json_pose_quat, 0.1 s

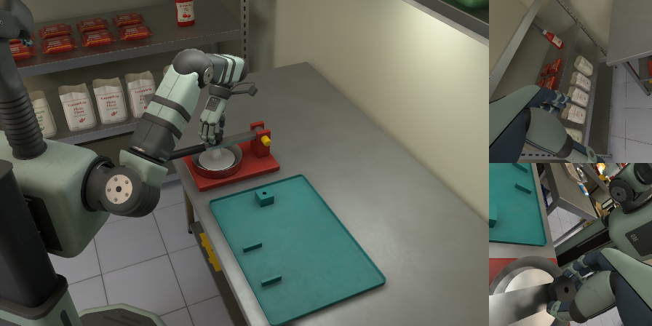R 462 -245 127, 1 -1 -100, -99 17 -1, 36, tips 12 12 105, 18 60 105, 4 61 106, -10 58 102. L 428 343 321, 0 0 -100, -100 0 0, 81, tips 13 10 103, 18 -89 104, 3 -89 105, -11 -90 102. Base. Camera -524 -677 915, 73 26 -64, 33 -94 -1
{"right": {"position": [0.462, -0.245, 0.127], "rotation": [0.000, -0.644, 0.765, -0.006], "gripper": 0.036, "thumb": [0.012, 0.012, 0.105], "index": [0.018, 0.060, 0.105], "middle": [0.004, 0.061, 0.106], "ring": [-0.010, 0.058, 0.102]}, "left": {"position": [0.428, 0.343, 0.321], "rotation": [0.001, 0.707, -0.707, 0.000], "gripper": 0.081, "thumb": [0.013, 0.010, 0.103], "index": [0.018, -0.089, 0.104], "middle": [0.003, -0.089, 0.105], "ring": [-0.011, -0.090, 0.102]}, "base": [0.000, 0.000, 0.000]}

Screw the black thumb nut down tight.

{"right": {"position": [0.462, -0.244, 0.124], "rotation": [-0.001, -0.582, 0.813, -0.005], "gripper": 0.027, "thumb": [0.013, 0.021, 0.104], "index": [0.018, 0.057, 0.105], "middle": [0.004, 0.058, 0.105], "ring": [-0.010, 0.055, 0.102]}, "left": {"position": [0.429, 0.343, 0.320]}}
